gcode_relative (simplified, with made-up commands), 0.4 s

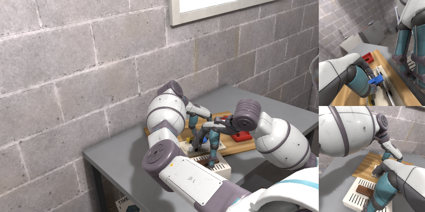R 677 -71 963, 9 36 -93, 96 -26 -1, 119, tips 21 -14 152, 30 130 154, 6 130 155. L 831 -185 922, -5 -3 -100, 27 96 -4, 18, tips 22 -38 153, 30 -75 154, 6 -77 155. Camera -62 527 1645, 78 -44 -45, -52 -85 -7

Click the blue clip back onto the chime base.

T1 G91 G1 X0.0 Y0.0 Z0.0 A0.0 B0.0 C0.0 S118.7
T2 G91 G1 X0.2 Y-0.2 Z-6.5 A0.0 B0.0 C0.0 S2.3
